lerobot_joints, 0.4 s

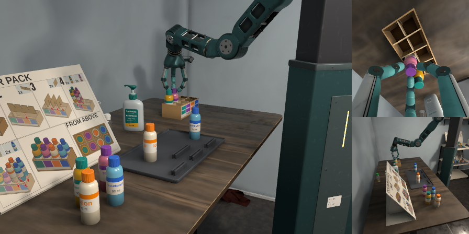R joints -33 33 71 -29 -76 -134, 550 244 117, 0 0 -100, -97 23 0, 32, tips 0 -25 152, 21 12 152, -21 12 153. Torso joints 699. Base. Camera -836 677 398, 92 -29 -27, -30 -95 1
{"j1.pos": -32.9, "j2.pos": 33.2, "j3.pos": 71.3, "j4.pos": -28.6, "j5.pos": -76.3, "j6.pos": -133.8, "grip.pos": 22, "thumb_x.pos": 0.0, "thumb_y.pos": -24.6, "thumb_z.pos": 152.3, "index_x.pos": 21.0, "index_y.pos": 12.1, "index_z.pos": 152.4, "middle_x.pos": -20.9, "middle_y.pos": 12.1, "middle_z.pos": 152.6, "t1.pos": 698.7, "forward.pos": 0.0, "left.pos": 0.0, "turn_left.pos": 0.0}

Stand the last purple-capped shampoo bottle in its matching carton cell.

{"j1.pos": -36.3, "j2.pos": 31.9, "j3.pos": 82.0, "j4.pos": -29.0, "j5.pos": -85.4, "j6.pos": -136.3, "grip.pos": 26, "thumb_x.pos": 0.0, "thumb_y.pos": -27.6, "thumb_z.pos": 152.3, "index_x.pos": 24.0, "index_y.pos": 14.1, "index_z.pos": 152.4, "middle_x.pos": -23.9, "middle_y.pos": 14.1, "middle_z.pos": 152.6, "t1.pos": 698.7, "forward.pos": -0.1, "left.pos": 0.0, "turn_left.pos": 0.0}
